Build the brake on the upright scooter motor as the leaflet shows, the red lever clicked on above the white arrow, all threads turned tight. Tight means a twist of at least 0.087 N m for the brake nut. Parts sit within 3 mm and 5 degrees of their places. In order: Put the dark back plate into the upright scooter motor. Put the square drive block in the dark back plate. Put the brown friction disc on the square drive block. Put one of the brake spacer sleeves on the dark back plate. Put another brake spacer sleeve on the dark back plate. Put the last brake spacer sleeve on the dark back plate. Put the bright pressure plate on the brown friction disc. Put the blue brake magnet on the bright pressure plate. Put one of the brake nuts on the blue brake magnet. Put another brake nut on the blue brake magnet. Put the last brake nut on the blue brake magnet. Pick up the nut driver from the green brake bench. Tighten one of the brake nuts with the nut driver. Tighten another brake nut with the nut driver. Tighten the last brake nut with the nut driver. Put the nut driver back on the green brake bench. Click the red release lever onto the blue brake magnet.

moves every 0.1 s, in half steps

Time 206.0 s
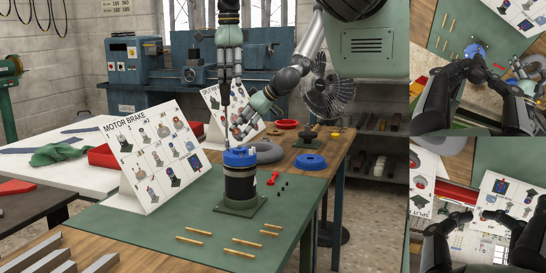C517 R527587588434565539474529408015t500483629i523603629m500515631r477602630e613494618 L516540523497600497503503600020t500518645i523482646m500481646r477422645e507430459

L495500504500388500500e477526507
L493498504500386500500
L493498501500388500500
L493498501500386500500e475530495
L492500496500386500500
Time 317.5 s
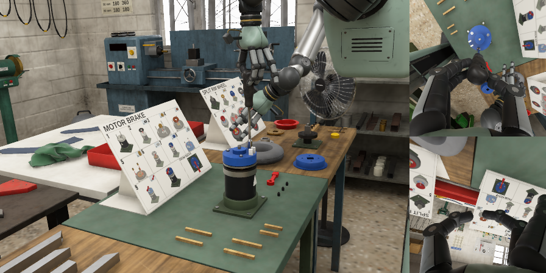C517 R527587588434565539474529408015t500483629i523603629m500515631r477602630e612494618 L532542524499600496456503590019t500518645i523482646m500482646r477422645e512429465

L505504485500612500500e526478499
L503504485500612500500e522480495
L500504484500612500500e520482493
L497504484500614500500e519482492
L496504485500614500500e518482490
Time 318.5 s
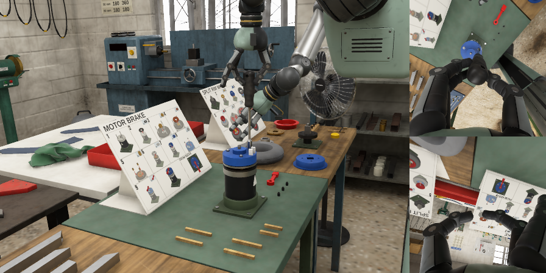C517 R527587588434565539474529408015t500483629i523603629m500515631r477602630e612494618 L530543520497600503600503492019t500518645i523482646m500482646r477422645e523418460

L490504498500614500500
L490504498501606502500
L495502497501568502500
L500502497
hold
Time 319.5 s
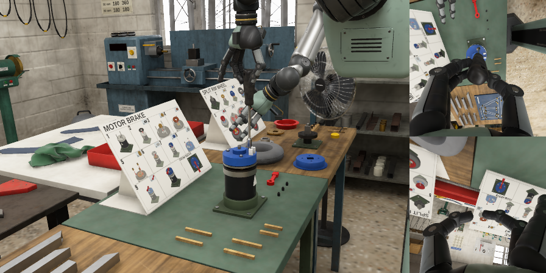C517 R527587588434565539474529408015t500483629i523603629m500515631r477602630e612494618 L529541520499600504579503439019t500518645i523482646m500482646r477422645e525416458

L513498494500392500500e488510505
L513498497500388500500e484512509
L510498499500386500500e485514513
L510498502500386500500e485516513
L510500502502386499500e485518516
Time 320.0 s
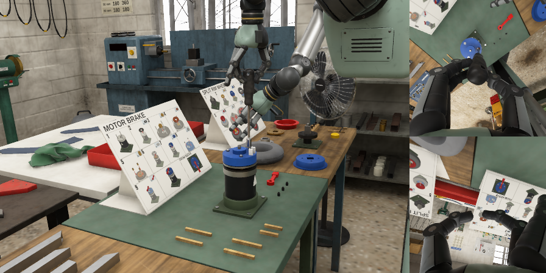C517 R527587588434565539474529408015t500483629i523603629m500515631r477602630e613494618 L531541520496600502596503528019t500518645i523482646m500482646r477422645e521420460

L508498504502390499500e485518516
L507498505500386500500e483520517
L506500508500386500500e480524517
L504498507500386500500e476526515
L501498507500388500500e475526511
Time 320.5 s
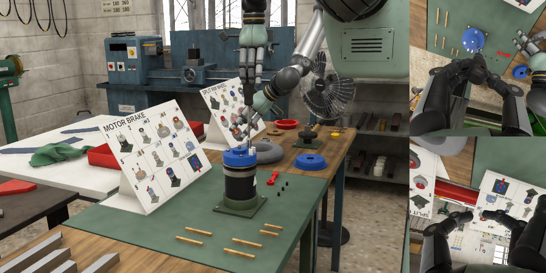C517 R527587588434565539474529408015t500483629i523603629m500515631r477602630e613494618 L533541523497600497512503599019t500518645i523482646m500482646r477422645e516425464

L498498507500388500500
L495500507500386500500e472528508
L494498505500386500500e471526503
L491498502500388500500e470526499
L492498499500390500500e469528495
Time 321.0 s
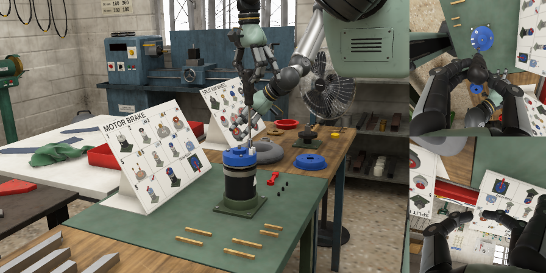C517 R527587588434565539474529408015t500483629i523603629m500515631r477602630e612494618 L531541525501600495420504559019t500518645i523482646m500482646r477422645e508432464

L490500498500386500500
L489500496500386500500e470528489
L490498495500388500500e473524486
L492498491500386500500e471526485
L494498490500390500500e471526485
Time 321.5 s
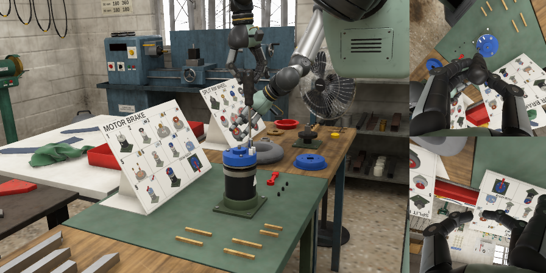C517 R527587588434565539474529408015t500483629i523603629m500515631r477602630e613494618 L529541525504600498405503469019t500518645i523482646m500482646r477422645e500439461

L495498488500386500500e474526485
L497498487500386500500e477524485
L498498486500386500500e480522486
L501498486500388500500e482520489
L504498486500390500500e486518493
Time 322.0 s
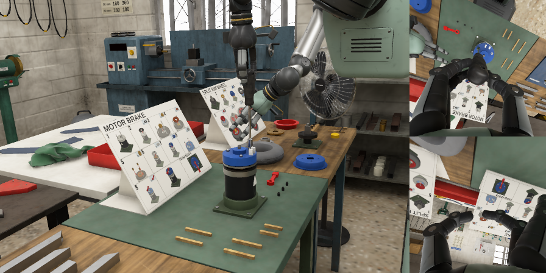C517 R527587588434565539474529408015t500483629i523603629m500515631r477602630e613494618 L527541522503600503491503400019t500518645i523482646m500482646r477422645e494445456

L504498486500394500500e489516496
L504498492500434500500e493510498
Le497504500
L500498497500496500500
hold
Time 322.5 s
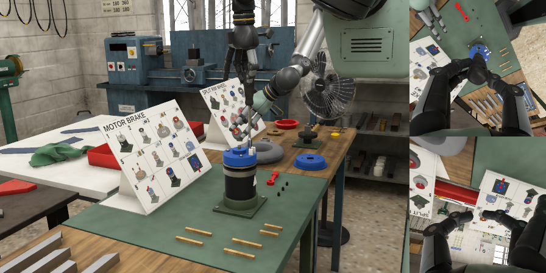C517 R527587588434565539474529408015t500483629i523603629m500515631r477602630e613494618 L528541521501600504541503409019t500518645i523482646m500482646r477422645e493448456

L502500496
L502506496
L502512496500508500500
L500508500500546500500
L498504504500588500500e509490508
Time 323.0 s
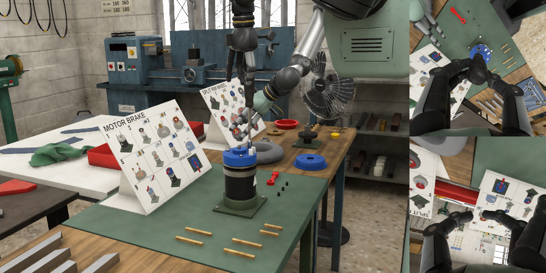C517 R527587588434565539474529408015t500483629i523603629m500515631r477602630e613494618 L528542522502600503519503402019t500518645i523482646m500482646r477422645e492448456

L498504507500608500500
L501504507500614500500
L504504507498614501500e520480517
L505504506501612502500e524476519
L508504504501614502500e524480519
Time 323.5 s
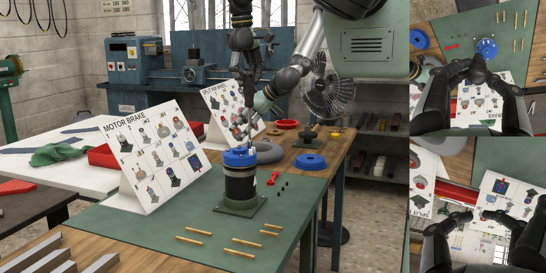C517 R527587588434565539474529408015t500483629i523603629m500515631r477602630e612494618 L528542524504600500432503427019t500518645i523482646m500482646r477422645e497442460

L510504502500616500500e525480520
L510504499500614500500e528478521
L512504498500612500500e527478519
L512504495500612500500e528478518
L510504494500612500500e529478515
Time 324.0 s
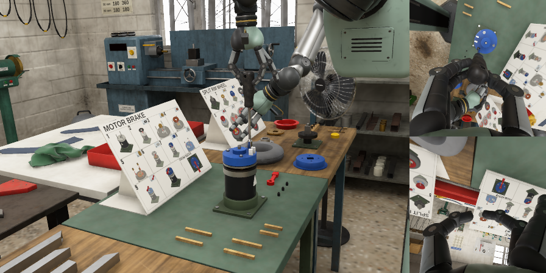C517 R527587588434565539474529408015t500483629i523603629m500515631r477602630e612494618 L531543525502600496406503533019t500518645i523482646m500482646r477422645e505436464

L512504492500616500500e530478511
L511504491501616502500e528478508
L510504487500614500500e527476504
L507504486500612500500e525476502
L505504485500614500500e524478498
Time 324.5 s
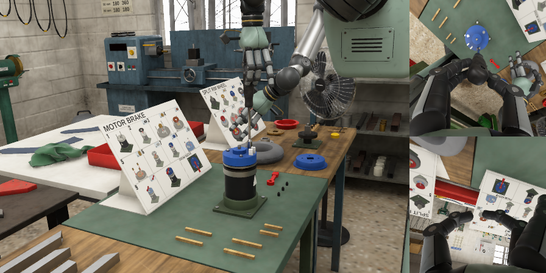C517 R527587588434565539474529408015t500483629i523603629m500515631r477602630e612494618 L533543524498600497483503599019t500518645i523482646m500482646r477422645e512428465

L503504485500614500500e523480496
L500504484500614500500e520480493
L497504484500614500500e519480492
L494504484500616500500e516482491
L494504487500616500500e516484491
